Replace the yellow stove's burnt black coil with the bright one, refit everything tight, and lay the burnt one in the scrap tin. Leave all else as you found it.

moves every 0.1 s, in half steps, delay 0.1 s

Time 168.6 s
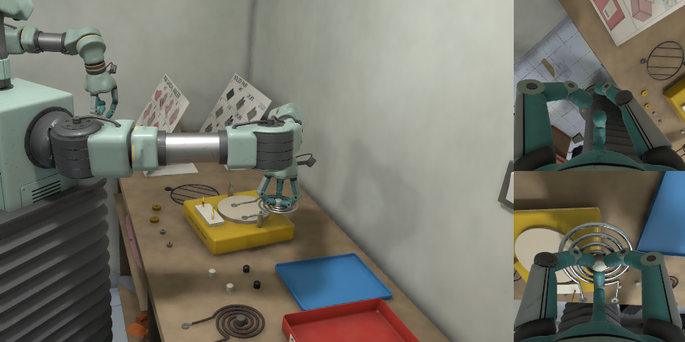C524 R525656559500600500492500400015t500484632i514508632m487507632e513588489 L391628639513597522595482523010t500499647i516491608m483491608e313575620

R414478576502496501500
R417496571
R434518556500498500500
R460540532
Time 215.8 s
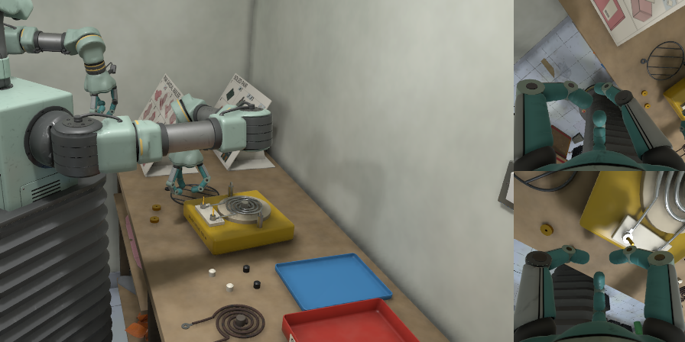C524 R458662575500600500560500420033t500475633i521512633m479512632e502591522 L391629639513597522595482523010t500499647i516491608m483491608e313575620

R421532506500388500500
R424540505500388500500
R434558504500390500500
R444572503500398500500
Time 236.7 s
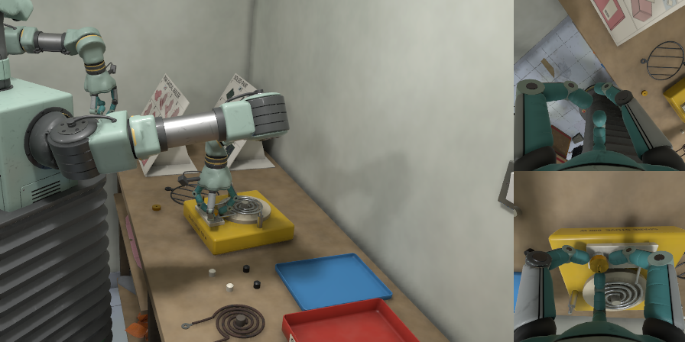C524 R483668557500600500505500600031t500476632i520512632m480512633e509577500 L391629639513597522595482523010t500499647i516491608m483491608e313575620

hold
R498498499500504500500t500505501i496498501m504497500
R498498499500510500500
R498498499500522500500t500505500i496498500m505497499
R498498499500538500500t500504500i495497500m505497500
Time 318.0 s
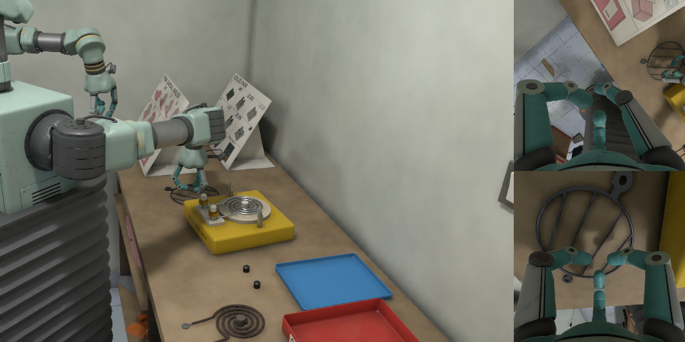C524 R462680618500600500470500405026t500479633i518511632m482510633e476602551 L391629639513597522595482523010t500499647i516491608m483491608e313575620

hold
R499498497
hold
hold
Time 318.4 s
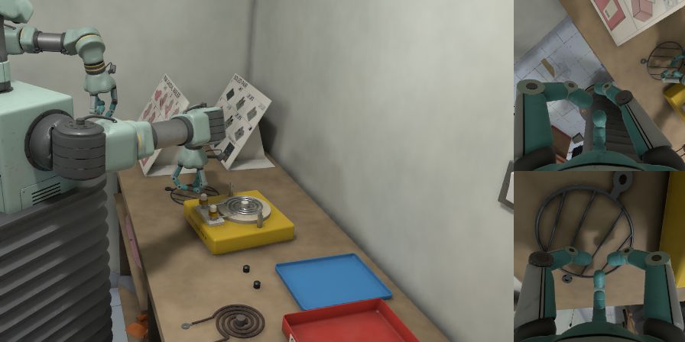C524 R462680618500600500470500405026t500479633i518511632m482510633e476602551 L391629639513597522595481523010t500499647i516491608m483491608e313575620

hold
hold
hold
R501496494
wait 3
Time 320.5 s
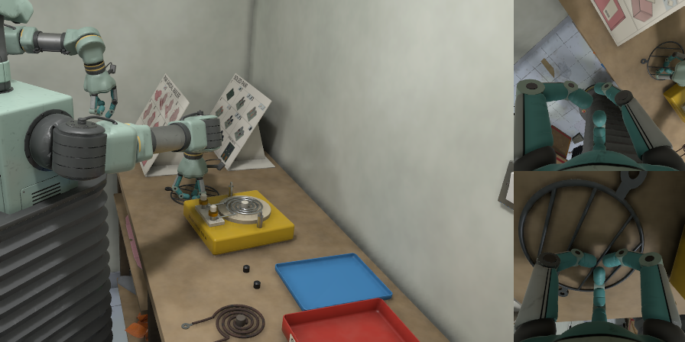C524 R462689619500600500470500405011t500487632i512507632m488507632e474608552 L391629639513597522595481523010t500499647i516491608m483491608e313575620

Rt500504500i496498500m504498500
Rt500504500i496498500m504498500
R500498496t500499500i496498500m504498500
Ri496497500m504497500
Rt500501500i498498500m502498500
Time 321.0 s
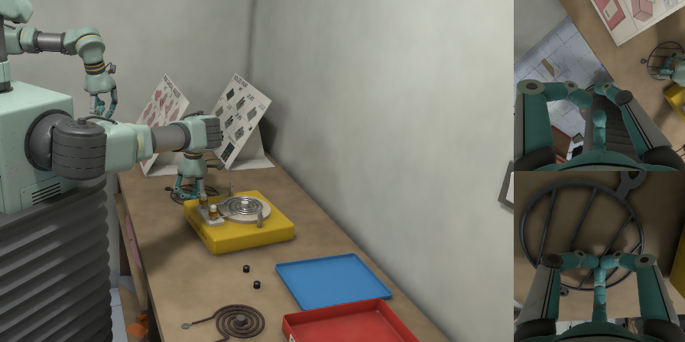C524 R462688619500600500470500405002t500489633i507505633m493504633e474608552 L391629639513597522595481523010t500499647i516491608m483491608e313575620

Rt500505498i497497497m503497497
Ri496498496m504498496
Rt500505497i496497496
hold
R500498496503500499500
R500496496512502496500
R501494494526502492500
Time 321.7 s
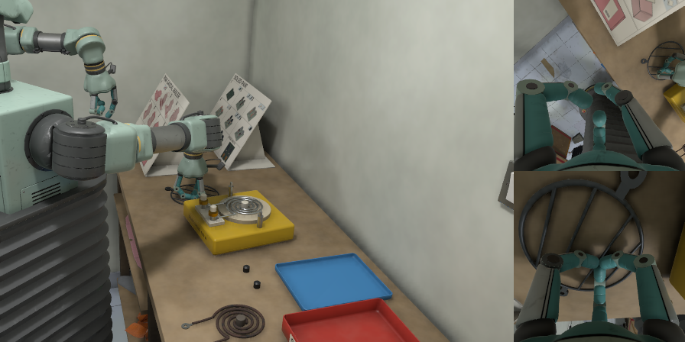C524 R462688619500600501470501405002t500490632i507505633m493505633e475607551 L391629639513597522595482523010t500499647i516491608m483491608e313575620

R500492493535500489500
R500490493537500490500
R499484495534500490500
R499478495531500491500
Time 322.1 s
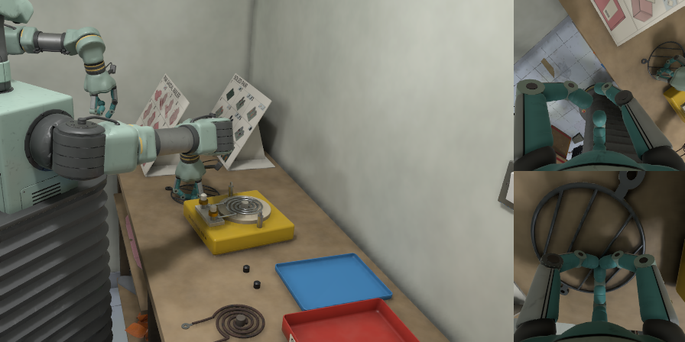C524 R462688619507598521470522407002t500490632i507505633m493505633e484607543 L391629639513597522595482523010t500499647i516491608m483491608e313575620

R498470496526500492500
R499462497518500494500i495496496m505496496
R499444497508504498500
R503426495503510499500t500506497i494495495m506495495
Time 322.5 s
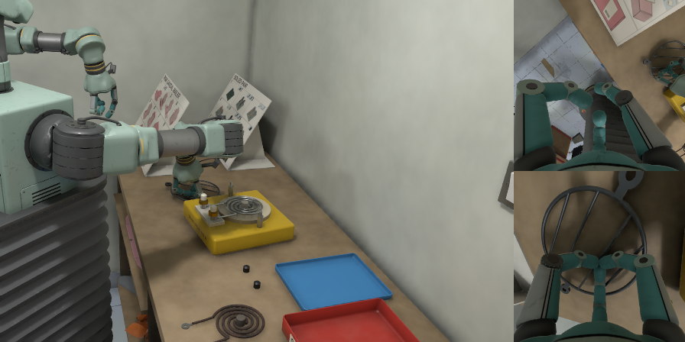C524 R462683619511593534471536411002t500490632i507505633m493505633e488605540 L391629639513597522595482523010t500499647i516491608m483491608e313575620

R507402488500520500500i493495494m507495494
R514386481500528500500
R526384464500534500500t500507496i492494493m509494493
R541394448500538500500t500507495i491493492m509493492
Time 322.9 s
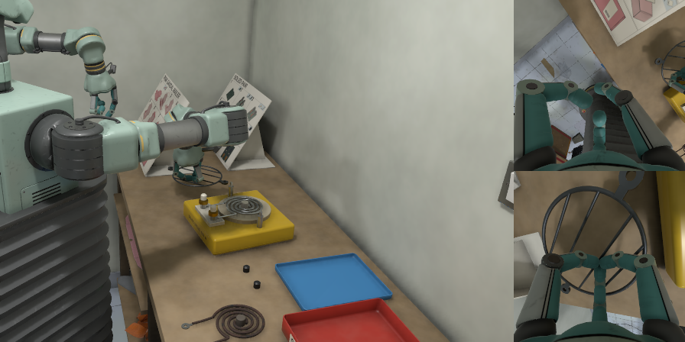C524 R464665617516593534460538417002t500491633i507505633m493505633e491591538 L391629639513597522595482523010t500499647i516491608m483491608e313575620

R559418430500540500500
R570442419500542500500t500508494i490492490m511493490
R578472410500542500500
R581492404500542500500
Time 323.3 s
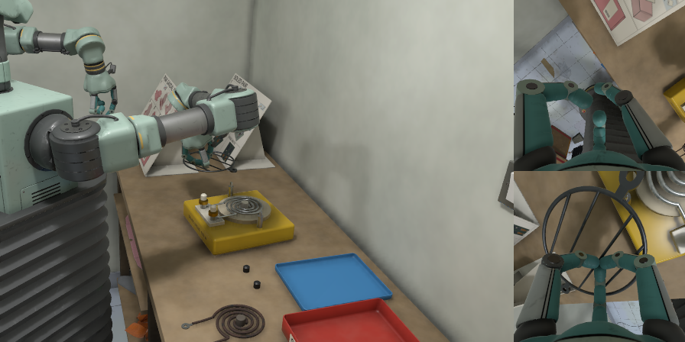C524 R475651604524593529440538430001t500491633i507505633m493505633e499583526 L391629639513597522595481523010t500499647i516491608m483491608e313575620

R582508403500542500500
R582514403498538499500
R580518406498534499500
R574522414500528500500e530514427
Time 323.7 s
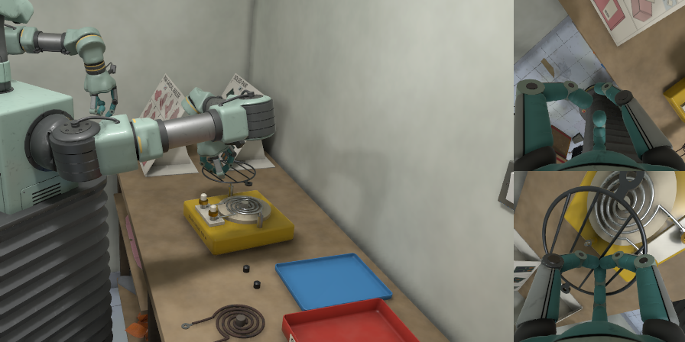C524 R489652588530593523425538445001t500491633i507505633m493505633e505584515 L391629639513597522595482523010t500499647i516491608m483491608e313575620

R553534436500520500500e521516447
R527540463500512500500
R509532485
hold
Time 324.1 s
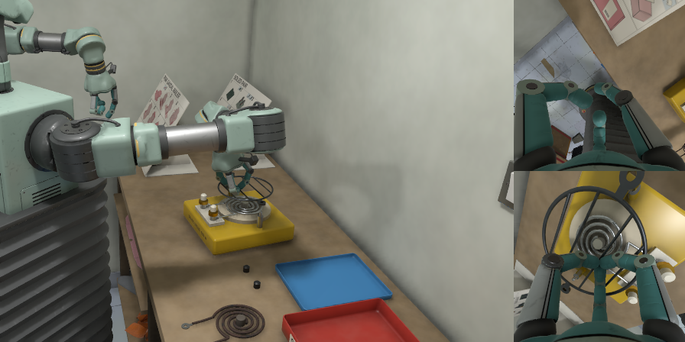C524 R500660575533593518418537457001t500491633i507505633m493505633e510587503 L391629639513597522595482523010t500499647i516491608m483491608e313575620

hold
hold
hold
hold
hold
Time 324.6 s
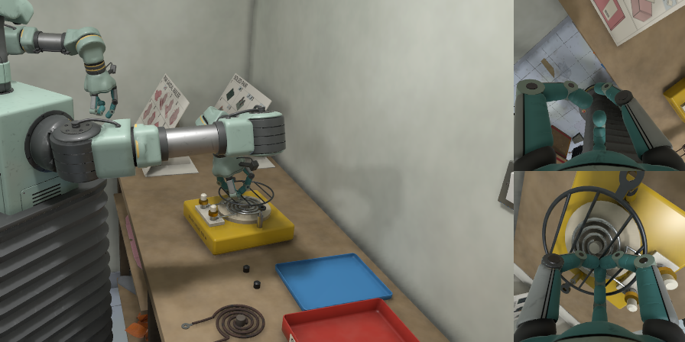C524 R500660575533593517418537457001t500491633i507505633m493505633e510588503 L391629639513597522595482523010t500499647i516491608m483491608e313575620

R497496501
R496496502
hold
hold
hold
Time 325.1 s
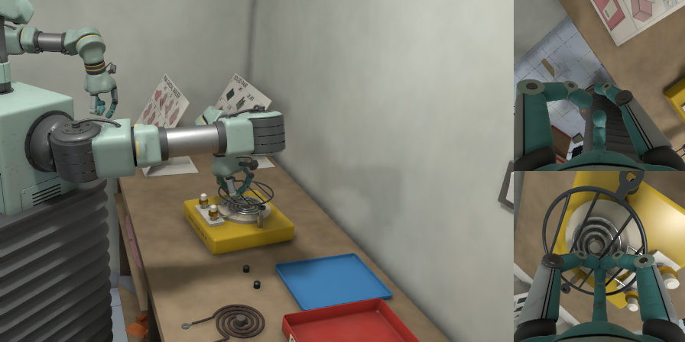C524 R500660576533593517418537457001t500491633i507505633m493505633e509588504 L391629639513597522595482523010t500499647i516491608m483491608e313575620

R498502496
R496506495499500502500
hold
hold
hold
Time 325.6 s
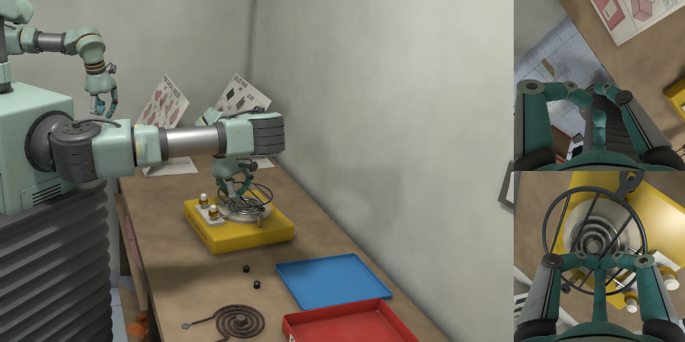C524 R499662576532593517417536457001t500491633i507505633m493505633e510588504 L391629639513597522595482523010t500499647i516491608m483491608e313575620

R498498499500502500500
R498500499
R498502499
R498504499
R498506499
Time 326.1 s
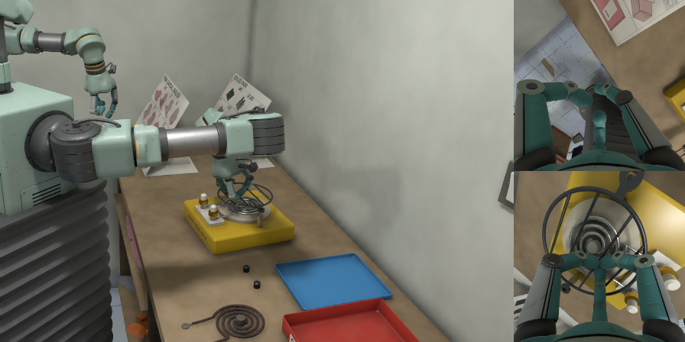C524 R499662576532593516417536457001t500491633i507505633m493505633e509589504 L391629639513597522595482523010t500499647i516491608m483491608e313575620

R498508499
hold
hold
hold
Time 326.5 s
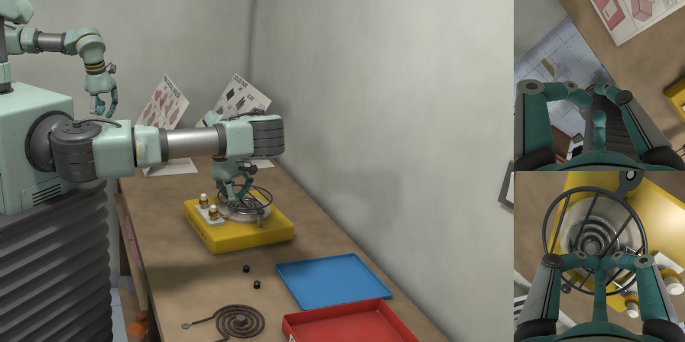C524 R499664576532593516417536457001t500491632i506506633m494505633e509590505 L391629639513597522595482523010t500499647i516491608m483491608e313575620

R499504497
R499510497
R499510497
hold
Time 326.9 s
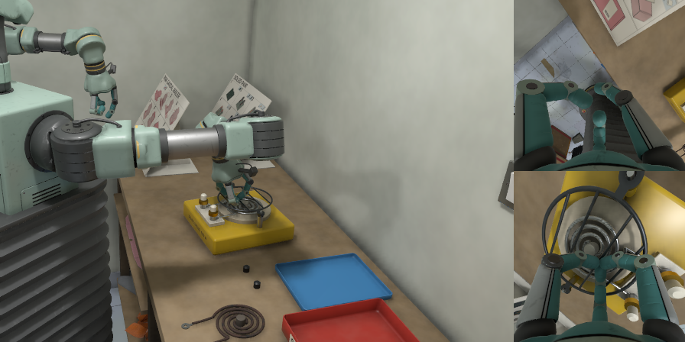C524 R499666576532593516417536457001t500491632i506506633m494505633e509591505 L391629639513597522595482523010t500499647i516491608m483491608e313575620

R497498498
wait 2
Ri490493491m509492491
R498494499t500503497i495495494m505495494
Rt500494499i504501498m495501498
R498492499t500488502i511505500m489505500
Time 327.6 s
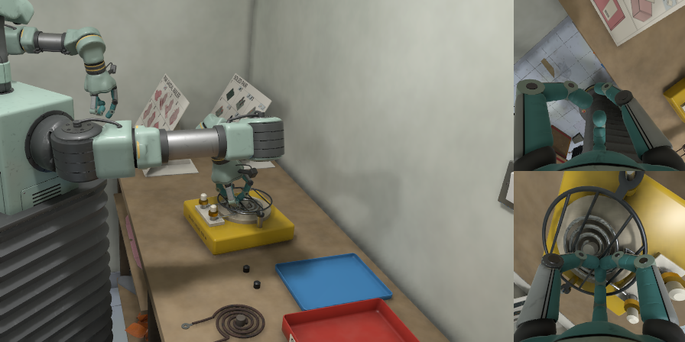C524 R499666576532593516417536457001t500490631i507505632m494505632e509591505 L391629639513597522595482523010t500499647i516491608m483491608e313575620

R498490499t500488502i513506501m487506501
R499484495t500492501i512506501m488506501
R502470485499500502500i505502500m494502500
R507458469498498503500t500500499i501500500m499500500
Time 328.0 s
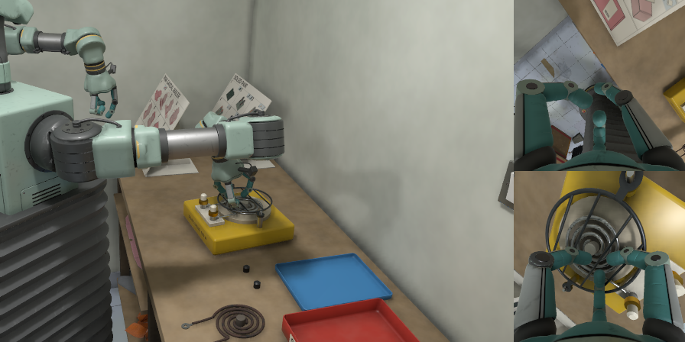C524 R499663575532593516417536457028t500479633i519511632m481511632e510589504 L391629639513597522595482523010t500499647i516491608m483491608e313575620

R515466437496498507500
R521486403494496510500
R527506383492494514500
R530516378491494515500
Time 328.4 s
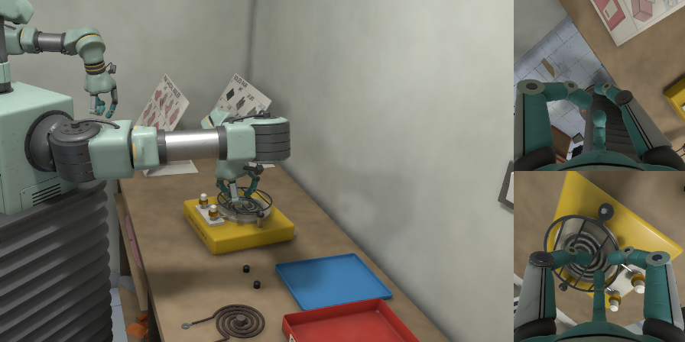C524 R503660560526595514416530454026t500479632i519510632m482510633e513588488 L391629639513597522595482523010t500499647i516491608m483491608e313575620

R529522379490494517500
R529524379490494517500
R528524381490492517500
R529524379490492517500
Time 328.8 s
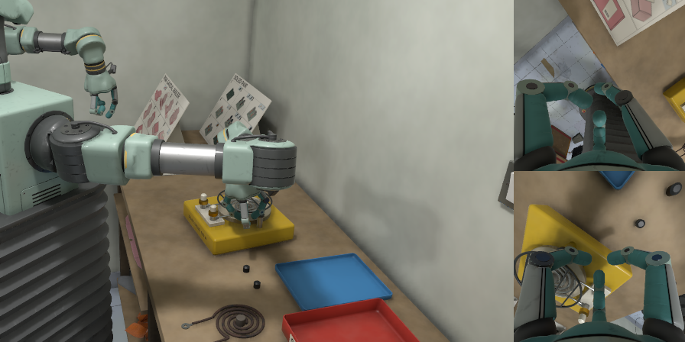C524 R508665538515598509416518449026t500479632i518510632m482510633e513592465 L391629639513597522595482523010t500499647i516491608m483491608e313575620

R526522380490492517500
R528524381490494517500
R525536386489494514500
R525548398491496511500
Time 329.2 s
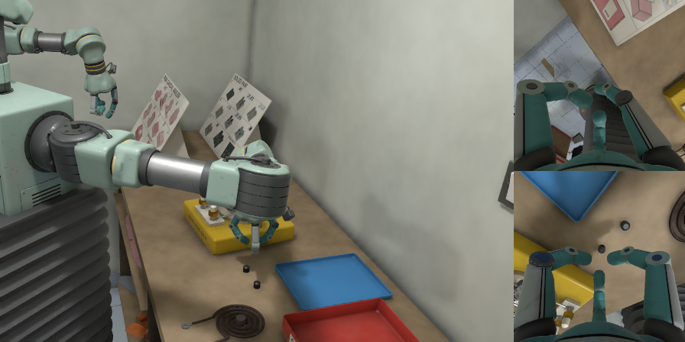C524 R513670516504600503417505445026t500479632i518510632m482510633e508595445 L391628639513597522595482523010t500499647i516491608m483491608e313575620

R515558429493496508500
R508556463495498504500
R500538488
hold
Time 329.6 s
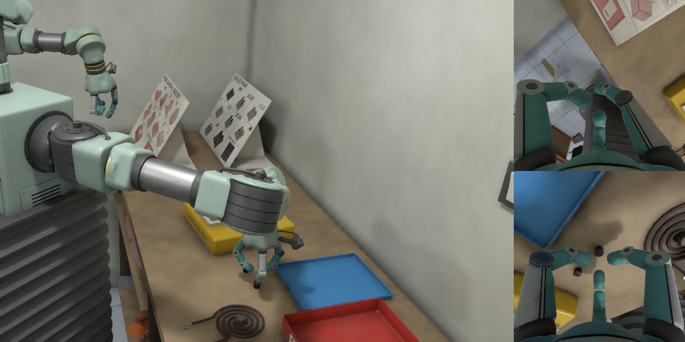C524 R515680506500600500418500443026t500479632i518510632m482510633e506597441 L391628639513597522595482523010t500499647i516491608m483491608e313575620

hold
hold
hold
R496514502
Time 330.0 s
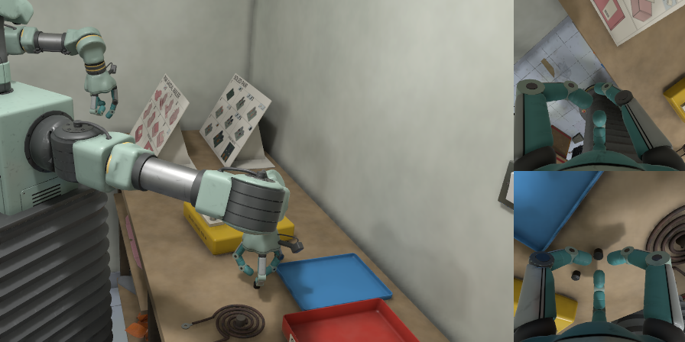C524 R515681506500600500418500443026t500479632i518510632m482510633e506597441 L391629639513597522595482523010t500499647i516491608m483491608e313575620

R496530502
R496538502
R497530501
R497516501
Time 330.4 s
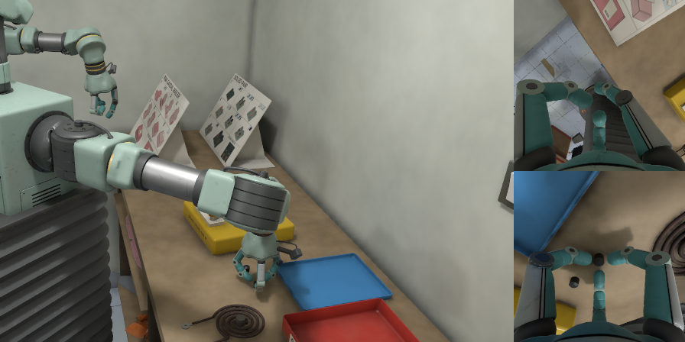C524 R515686507500600500418500443026t500479632i518510632m482510633e507598443 L391629639513597522595482523010t500499647i516491608m483491608e313575620

R497504498
hold
hold
Rt500505500i496498500m504498500
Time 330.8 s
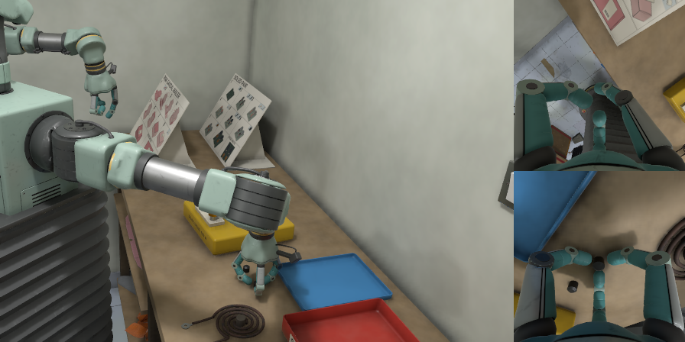C524 R515688507500600500418500443026t500479632i518510632m482510633e507598444 L391628639513597522595482523010t500499647i516491608m483491608e313575620

hold
Ri496498500m504498500
Rt500504500i496498500m504498500
Ri496498500m504498500
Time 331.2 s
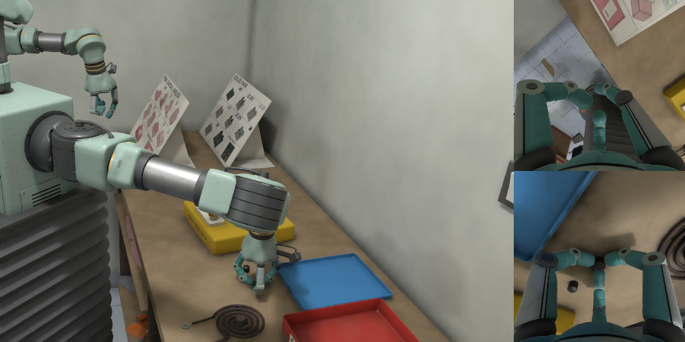C524 R515688507500600500418500443016t500484632i514508632m486508633e507598444 L391629639513597522595482523010t500499647i516491608m483491608e313575620

Rt500504500i496498500m504498500
Rt500502498i496497497m505497497
Rt500509493i486492489m514492489
Rt500515487i479488479m522488479
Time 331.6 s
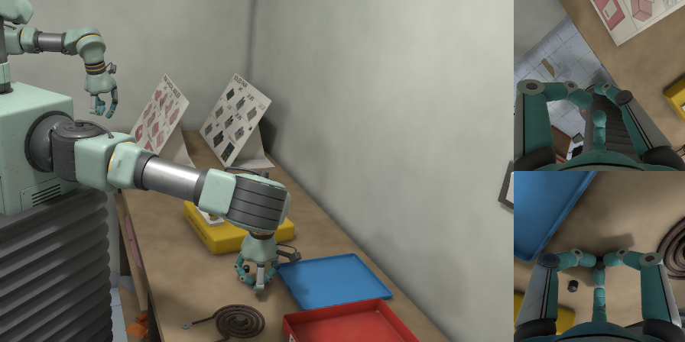C524 R515688507500600500418500443012t500486632i513507632m488507632e507598444 L391629639513597522595482523010t500499647i516491608m483491608e313575620

Rt500517487i477487478m523487478
R498486503
R497466512t500516488m522487479
R498446534e510486522
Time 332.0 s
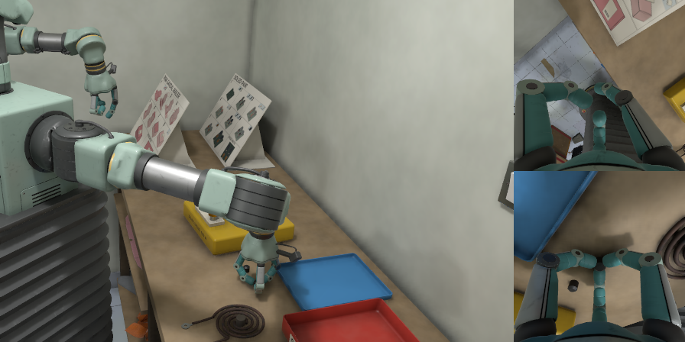C524 R515686508500600500418500443011t500487631i512507632m488507632e507598444 L391629639513597522595482523010t500499647i516491608m483491608e313575620

R499436563e519480549
R500432589e526476577
R499434602e525474594
R498436607e522472595
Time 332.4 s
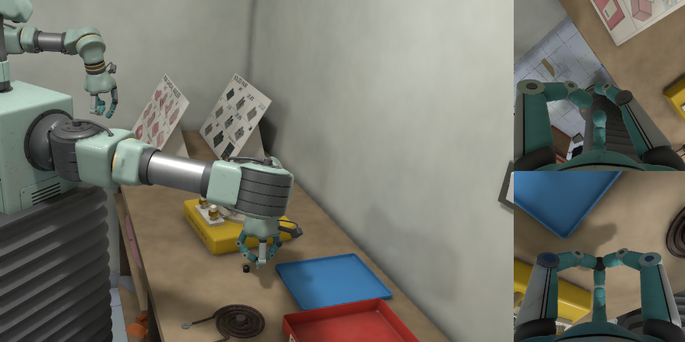C524 R515674522500600500418500443011t500487631i512507632m488507632e511594455 L391629639513597522595482524010t500499647i516491608m483491608e313575620

R499436605e518470602
R499438602e511468601
R498434604
R498442599
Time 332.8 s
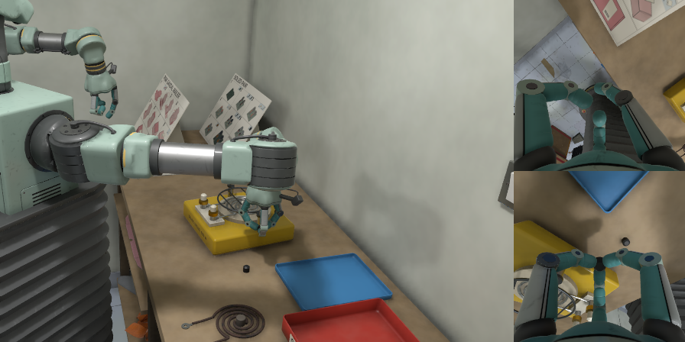C524 R516663541500600500418500443011t500487631i512507632m488507632e513588472 L391629639513597522595482523010t500499647i516491608m483491608e313575620

R500450593
R499474572
R499504544
R499522518
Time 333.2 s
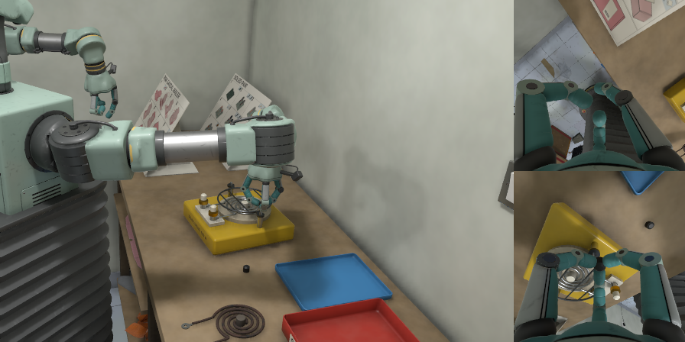C524 R516658556500600499418500443011t500487631i512507632m488507632e513585486 L391629639513597522595482523010t500499647i516491608m483491608e313575620

hold
hold
hold
hold
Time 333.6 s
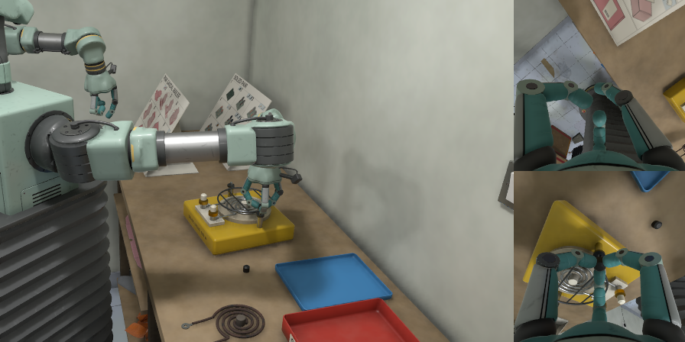C524 R516661556500600500418500443011t500487631i512507632m488507632e513587487 L391628639513597522595482523010t500499647i516491608m483491608e313575620

R497502501
R495506501
R495508501
R496506500
R498506499
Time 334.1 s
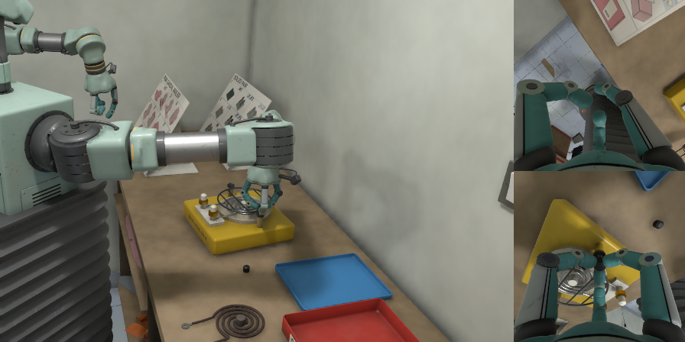C524 R515662557500600500418500443011t500487631i512507632m488507632e513587488 L391629639513597522595482523010t500499647i516491608m483491608e313575620

R498506499
hold
hold
hold
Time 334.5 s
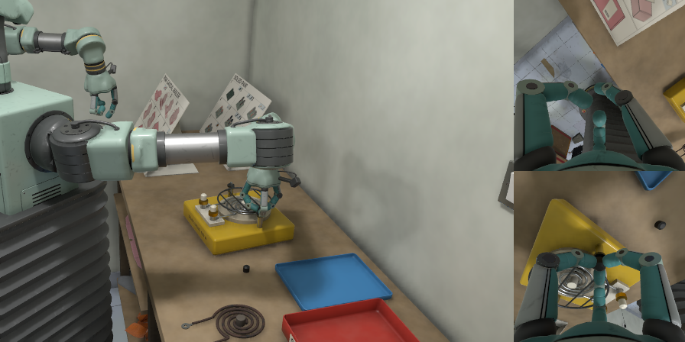C524 R516663557500600500418500443011t500487631i512507632m488507632e513588488 L391629639513597522595482523010t500499647i516491608m483491608e313575620

R497506498
R497514498
R497520498
R497524498
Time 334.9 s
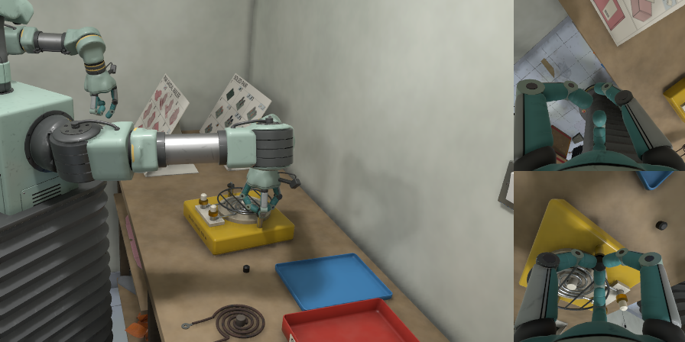C524 R516664557500600500418500443011t500487631i513507631m488507631e513589488 L391628639513597522595482523010t500499647i516491608m483491608e313575620

R497532498
R497536498
R498538496
R499536497
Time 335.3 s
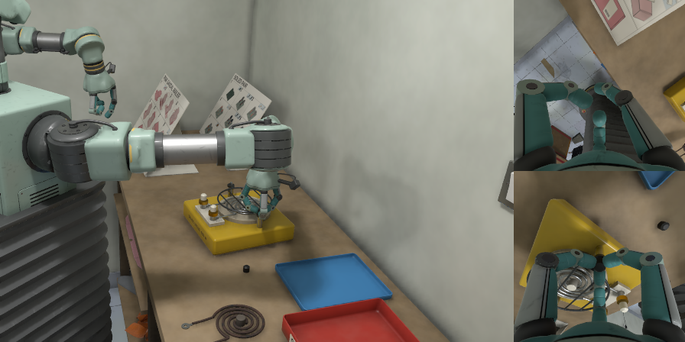C524 R515665557501600501418501443012t500486630i513507630m489507630e513589488 L390628639513597522595481523010t500499647i516491608m483491608e313575620

R499524497i477488481
R498510496
R498498496
R498490496
